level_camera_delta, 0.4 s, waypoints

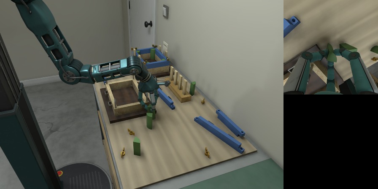R 36 622 806, 12 98 -17, -68 -4 -73, 17, tips 0 -15 151, 15 9 152, -15 9 152. Base. Camera 709, -1 56 83, 100 2 0

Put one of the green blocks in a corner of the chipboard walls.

R500470500500500500501t500526483i467481473m533481473
